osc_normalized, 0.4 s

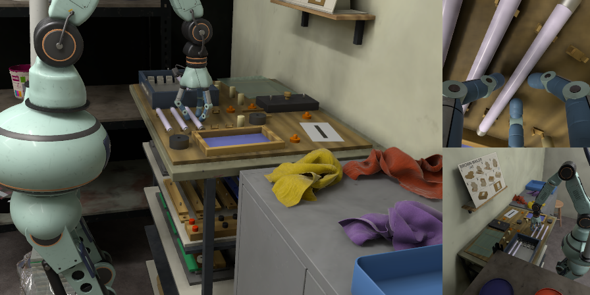R 364 14 33, 0 0 -100, 100 -1 0, 33, tips 0 -25 146, 21 13 146, -21 12 146. Base. Camera -3 -1356 495, 29 88 -37, 95 -30 3

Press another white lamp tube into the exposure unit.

[0.000, 0.000, 0.000, 0.000, 0.000, 0.000, 0.73, 0.000, 0.033, 0.000, -0.030, -0.022, 0.001, 0.030, -0.021, 0.001, 0.000, 0.000, 0.000]
